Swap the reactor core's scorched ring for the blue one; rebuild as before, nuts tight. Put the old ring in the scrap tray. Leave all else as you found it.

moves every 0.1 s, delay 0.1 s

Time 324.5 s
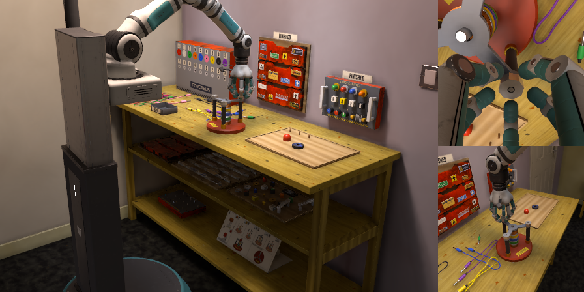C520 R531637793500600500592500539038t500474647i526491647m516522647r484522647l474492647e469517733

R499499498500447500500
R499498499500447500500
R499498499500446500500
R500499499500446500500
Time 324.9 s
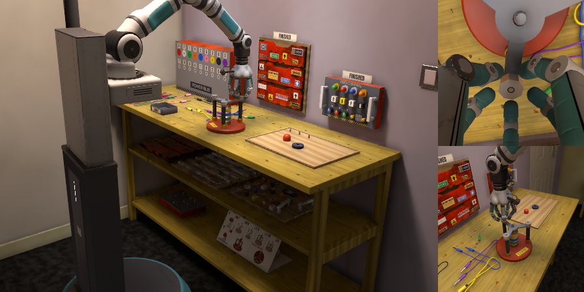C520 R531637792500600500538500593038t500474647i526491647m516522647r484522647l474492647e469517733

R500499498500446500500
R500499498500447500500
R500499498500447500500
R499499499500446500500
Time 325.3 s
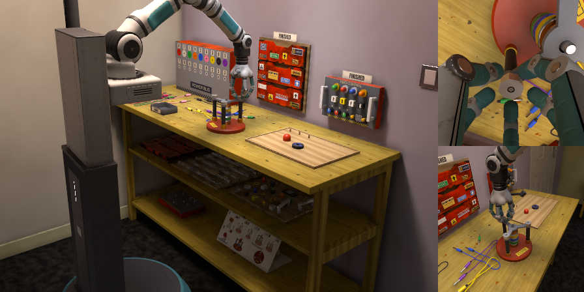C520 R531637792500600500461500592038t500474647i526491647m516522647r484522647l474492647e469517733

R499499499500446500500
R499499499500446500500
R500499498500446500500
R500499498500447500500
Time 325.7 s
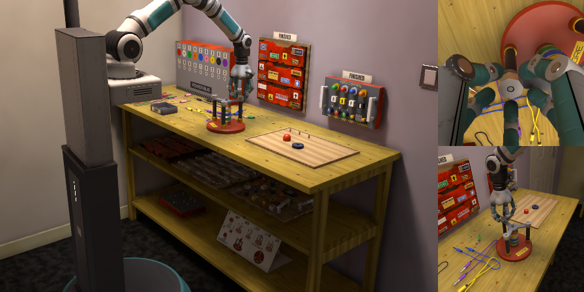C520 R531637793500600499407500536038t500474647i526491647m516522647r484522647l474492647e469518733

R500499498501447500500
R499499499501450500500
R499499498500459500500
R500499499500472500500
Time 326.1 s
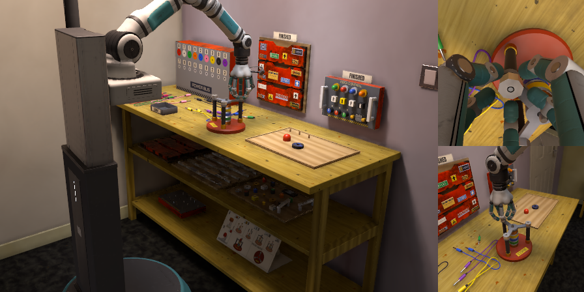C520 R531637792500600500407500464038t500474647i526491647m516522647r484522647l474492647e469517733

R500499499500486500500
hold
hold
hold
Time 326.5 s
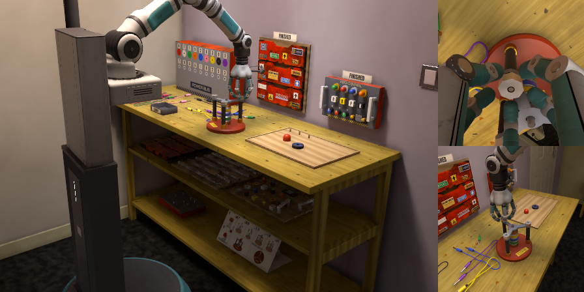C520 R531637793500600499415500447038t500474647i526491647m516522647r484522647l474492647e469518733

Rt500503500i497501500m498498500r502497500l503501500
Rt500505500i495502500m497496500r503495500l505501500
R500500498t500505500i495502500m497496500r504495500
R500500498500503500500t500505500i495502500m497496500r504495500l505502500
R500499498500513500500t500505500i495502500m497496500r504495500l505502500
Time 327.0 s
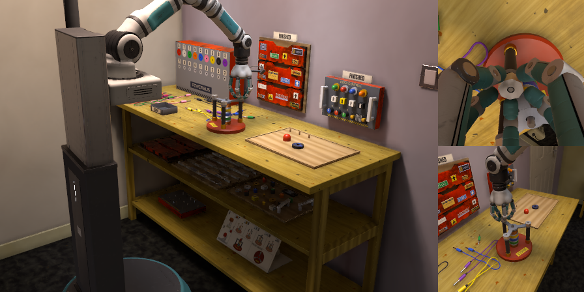C520 R531637792500600500415500447028t500478647i522493647m514518647r487518647l479493647e469518733

R499499499501526500500t500499500i495502500m497496500r501499499l505502500
R499499498501539500500i499500500m496496500l501500500
R500500498500548500500t500505498i495502497m497497498r504493497l504501498
R500500499500553500500t500510496i489504494m494492494r508488494l511503494
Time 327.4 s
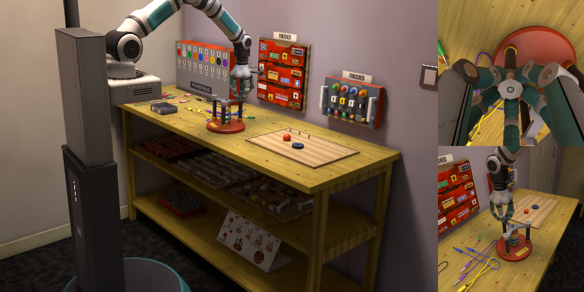C520 R531637792500600500401500489025t500478647i519493648m511515648r488517647l480494648e469517733

R500499499500554500500t500513494i485506491m491488491r511484491l517505491
R500499499500554500500i484506491m490487491r511484490l516505491
R500499499500554500500r510484490
R500499498500553500500
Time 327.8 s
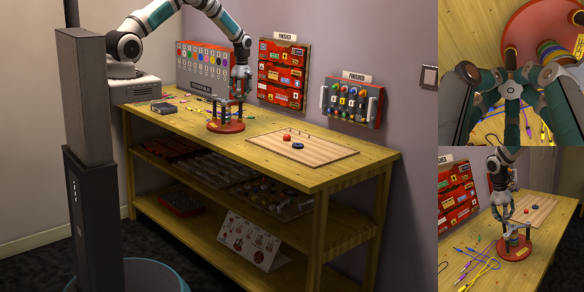C520 R531637792500600500422500563022t500481646i518493647m511515646r490517647l482495647e469518733

R500499498500553500500
R500499498500554500500
R500499498500554500500
R500499498500554500500
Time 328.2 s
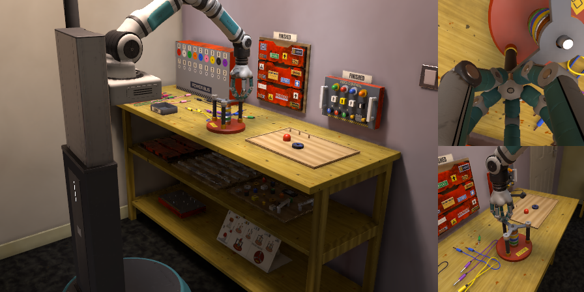C520 R531637793500600500489500599022t500481646i518493646m511515646r490517647l482495647e469518733

R500499498500554500500
R500499498500554500500i485507492m491488492r509483490
R500499498500554500500
R499499498500554500500
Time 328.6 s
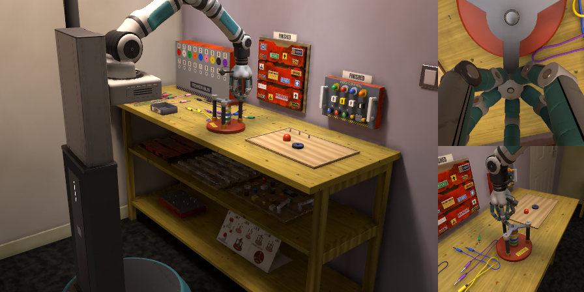C520 R531637793500600500563500577022t500481646i518493647m511515646r490517647l482495647e469518733

R499499498500553500500
R499499498501553500500
R499499498501554500500
R499499498500554501500
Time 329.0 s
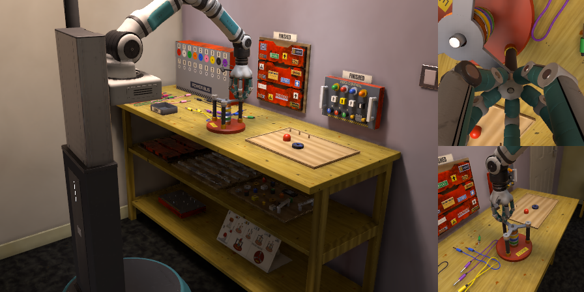C520 R531637793500600500600500510022t500481646i518493647m511515646r490517647l482495647e469518733

R499499498500554501500i485508491m491489492r509482489l515504492
R499499498500554500500
R499499498500554500500
R499499498500553500500
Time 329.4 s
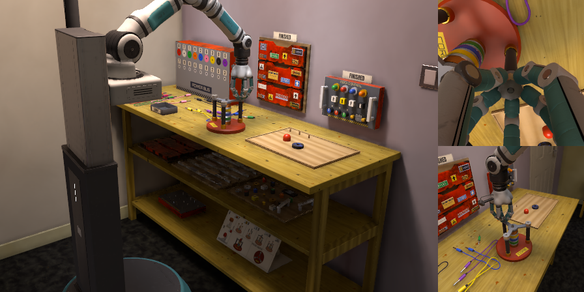C520 R531637793500600500577500436022t500481646i518494647m511515646r490516647l482494647e469518733

R499499498500553500500
R499499498500554500500
R499499498500554500500
R499499499500554500500
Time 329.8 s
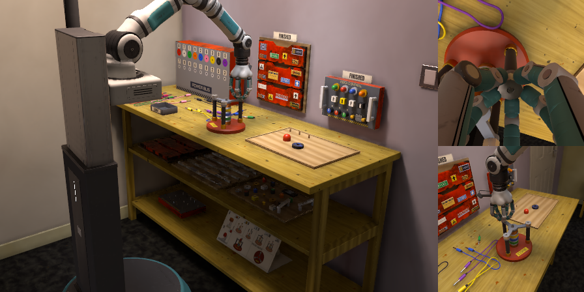C520 R531637792500600500508500400022t500481646i518494647m511515646r490516647l482494647e470518733

R499499499500547500500
R499499499500538500500
R499499499500524499500
R499499499500510499500
